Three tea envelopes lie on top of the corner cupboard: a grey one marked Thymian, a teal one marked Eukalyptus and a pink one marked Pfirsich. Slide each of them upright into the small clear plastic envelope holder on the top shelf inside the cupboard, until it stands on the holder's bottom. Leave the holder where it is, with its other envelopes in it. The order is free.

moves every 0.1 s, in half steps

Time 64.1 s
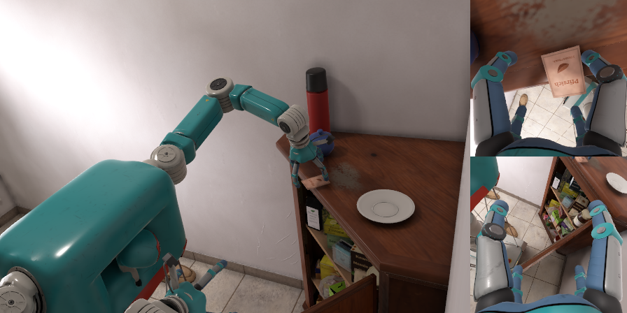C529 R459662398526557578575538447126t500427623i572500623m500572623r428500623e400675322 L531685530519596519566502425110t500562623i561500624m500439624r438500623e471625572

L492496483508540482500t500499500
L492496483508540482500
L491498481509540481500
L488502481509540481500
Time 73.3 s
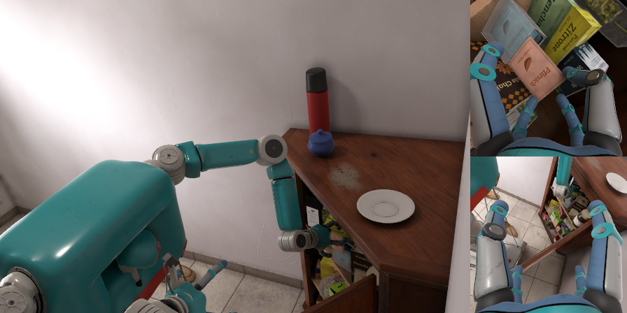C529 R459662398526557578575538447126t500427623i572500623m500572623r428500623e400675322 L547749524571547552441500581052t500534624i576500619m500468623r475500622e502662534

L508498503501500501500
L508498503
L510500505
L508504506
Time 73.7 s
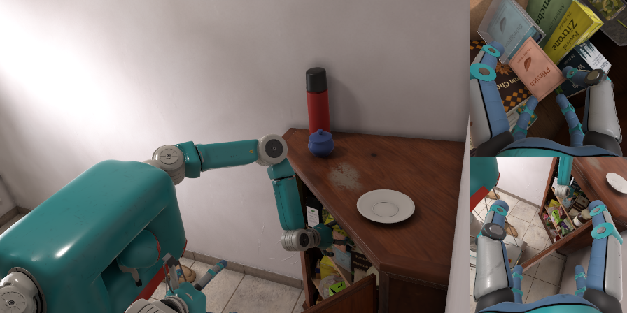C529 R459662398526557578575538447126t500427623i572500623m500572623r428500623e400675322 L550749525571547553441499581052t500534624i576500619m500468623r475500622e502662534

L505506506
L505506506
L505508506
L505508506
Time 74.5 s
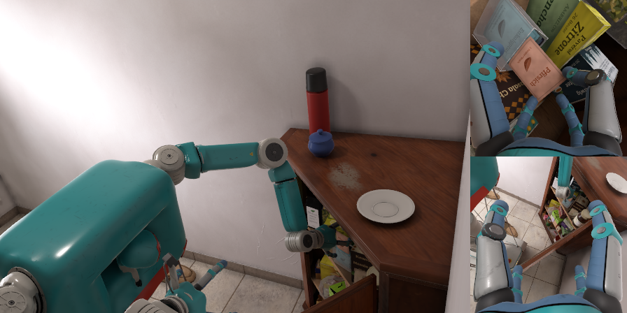C529 R459662398526557578575538447126t500427623i572500623m500572623r428500623e400675322 L552753527571547552441499581052t500534624i576500619m500468623r475500622e502664533

hold
L496504498
L494510497
L494520497
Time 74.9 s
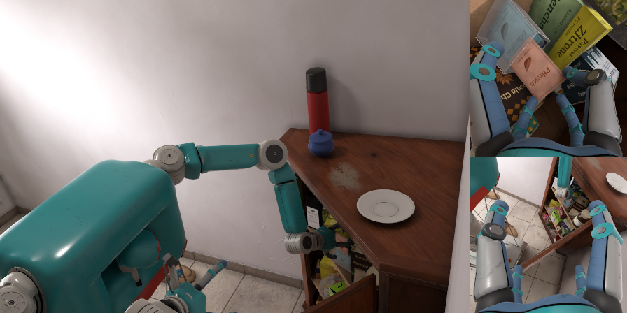C529 R459662398526557578575538447126t500427623i572500623m500572623r428500623e400675322 L552754527571547553441499581052t500534624i576500619m500468623r475500622e502665533

L494526497
L494528500
L496530501
L499530501
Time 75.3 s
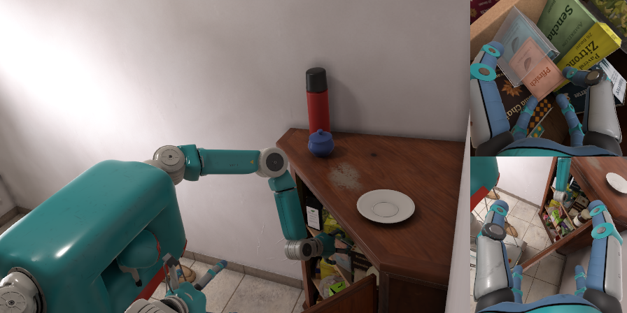C529 R459662398526557578575538447126t500427623i572500623m500572623r428500623e400675322 L551761526571547553441499581052t500534624i576500619m500468623r475500622e501670530

L497528500
L497524500
L497516500
L499508501
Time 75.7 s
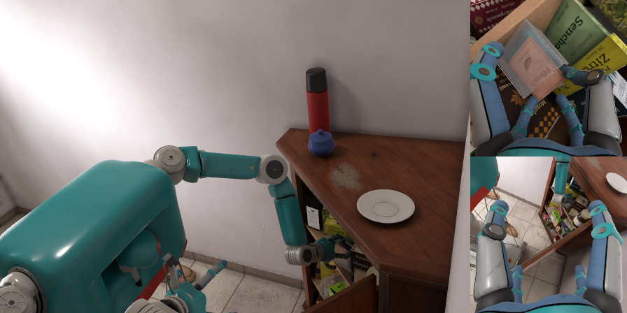C529 R459662398526557578575538447126t500427623i572500623m500572623r428500623e400675322 L550766526571547553441499581052t500534624i576500619m500468623r475500622e500675528

hold
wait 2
L500496500t500509500i506500498m500497500
L500496500501500499500t500513499m500495500
Lt500515498i506500498m500494500
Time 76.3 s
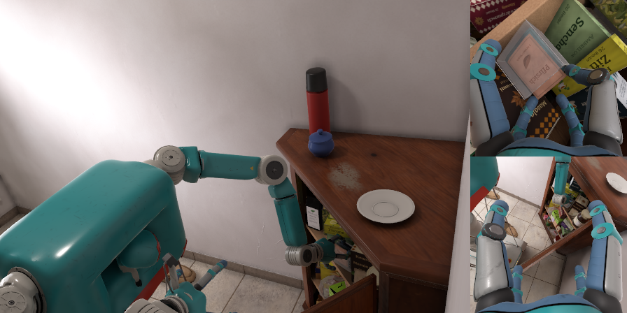C529 R459662398526557578575538447126t500427623i572500623m500572623r428500623e400675322 L551767526571547553441499581061t500541623i580500618m500467623r475500622e500676528

Lt500502500i506500498m500498500
Lt500494501i506500498
Lt500491501i505500498m500501500
Lm500501500
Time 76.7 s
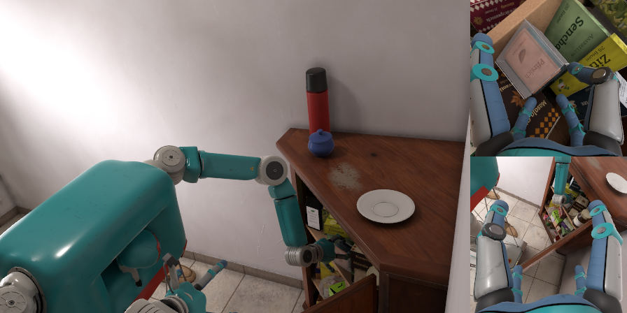C529 R459662398526557578575538447126t500427623i572500623m500572623r428500623e400675322 L551767526571547553441499581063t500541624i588500615m500464623r475500622e500676528

hold
hold
hold
L485476489
L467456479497500500500
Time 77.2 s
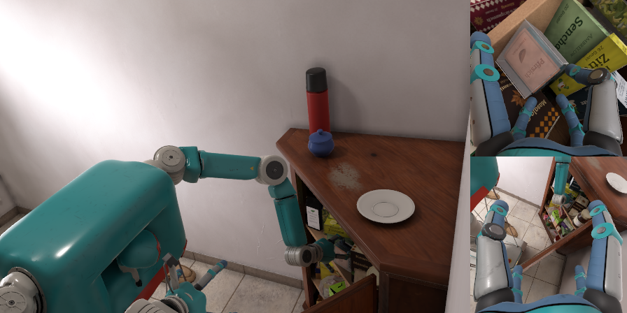C529 R459662398526557578575538447126t500427623i572500623m500572623r428500623e400675322 L549765525571547553441499581060t500539624i589500614m500465623r475500622e500675528

L450448467
L445456461499500499500
L461474473
hold
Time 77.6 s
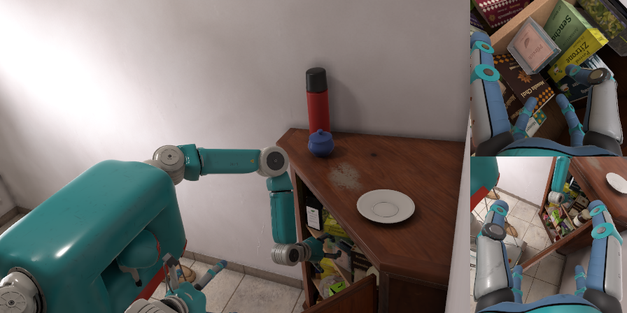C529 R459662398526557578575538447126t500427623i572500623m500572623r428500623e400675322 L540757519571547552441500581060t500539624i589500614m500465623r475500622e502669529

L497498500
hold
hold
hold
L470488479t500511500i465500510m500485500r475500502
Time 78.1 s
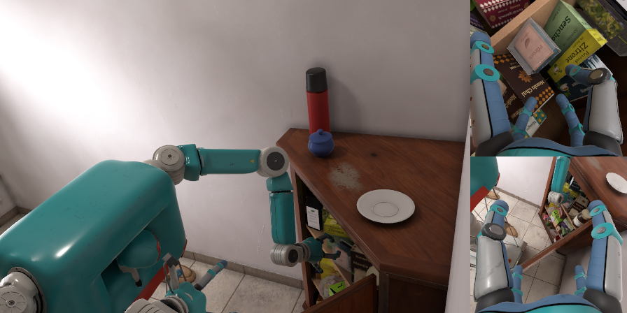C529 R459662398526557578575538447126t500427623i572500623m500572623r428500623e400675322 L540757518571547552441500581060t500539624i589500614m500465623r475500622e502669529

L438478454t500520500i471500509m500477500r466500502
L424472442t500526499i485500504m500471499r463500500e509496459
L431476449t500522500i507500500m500474499r470500499e509496448
L456484470e506496462
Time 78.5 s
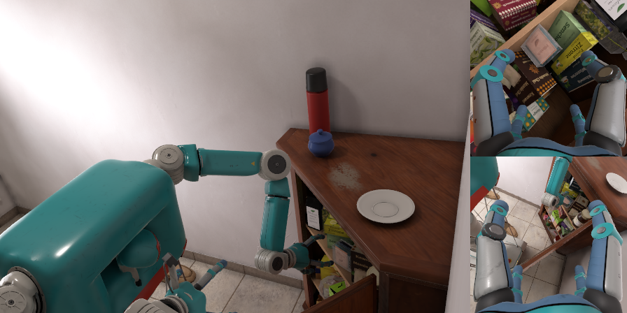C529 R459662398526557578575538447126t500427623i572500623m500572623r428500623e399675322 L526752508571547552441500581117t500566624i567500623m500435624r436500624e503668522

Lt500508500r492500499
Lt500503499
hold
hold
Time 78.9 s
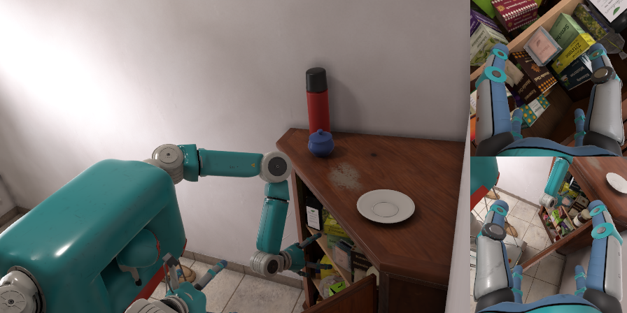C529 R459662398526557578575538447126t500427623i572500623m500572623r428500623e399675322 L524752507571547552441500581126t500573623i573500623m500427623r428500624e504668520

hold
hold
hold
hold
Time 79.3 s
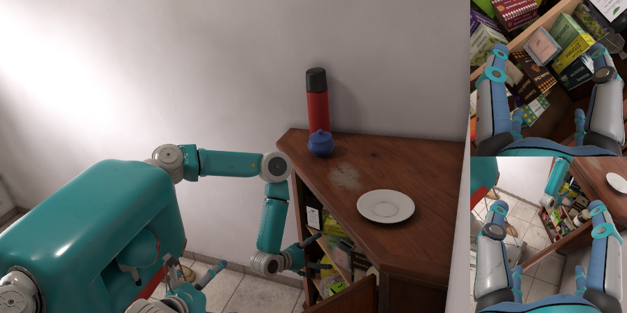C529 R459662398526557578575538447126t500427623i572500623m500572623r428500623e399675322 L524752507571547552441500581126t500573623i573500623m500427623r428500623e504668520

hold
hold
hold
hold
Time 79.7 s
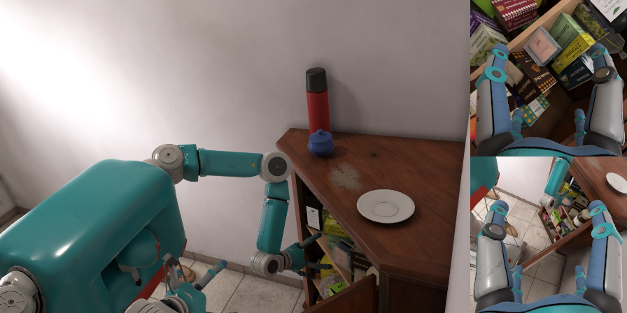C529 R459662398526557578575538447126t500427623i572500623m500572623r428500623e399675322 L524752507571547552441500581126t500573623i573500623m500427623r428500623e504668520

done
